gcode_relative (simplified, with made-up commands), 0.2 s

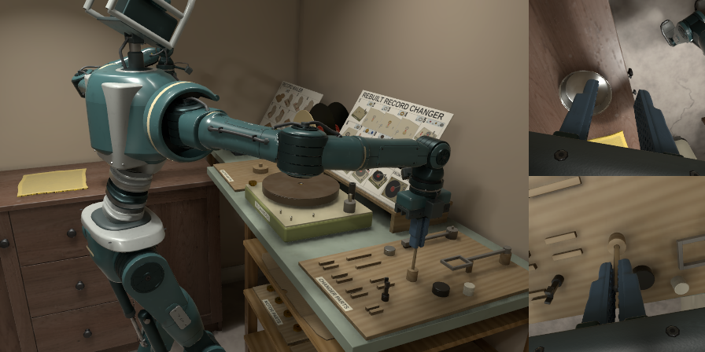R 405 -609 109, 0 0 -100, 97 -26 0, 5. L 313 445 251, -2 -3 -100, -70 -72 4, 36. Base. Camera -397 -1093 583, 57 75 -35, 80 -60 1

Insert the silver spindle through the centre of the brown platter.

T1 G91 G1 X2.2 Y17.9 Z30.9 A0.0 B0.0 C0.0 S0.3
